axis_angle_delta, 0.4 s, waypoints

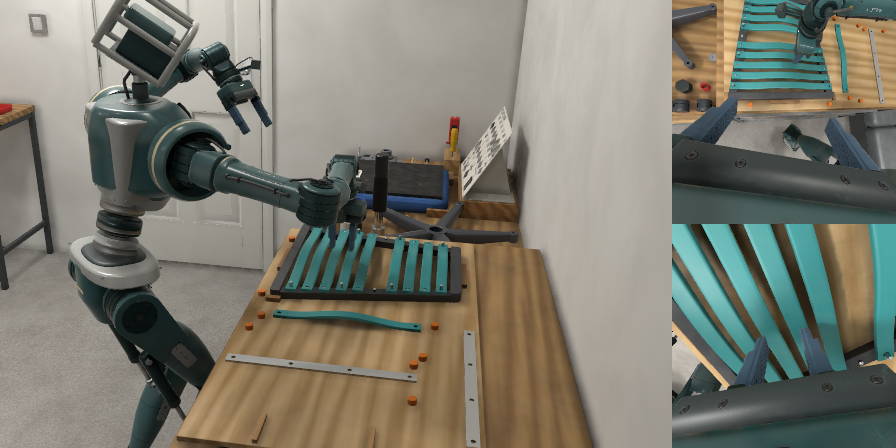R 418 -298 893, 0 0 -100, 57 -82 0, 40. L 323 -37 1160, 26 -54 -80, -86 -51 7, 110. Base. Camera -603 -1615 1641, 56 74 -38, 80 -60 3

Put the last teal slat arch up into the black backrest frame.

right position: -2.2 -9.4 0.1; rotation: 0.01 0.00 -1.00 26.7
left position: 0.0 0.0 0.0
base: 0.0 0.0 0.0
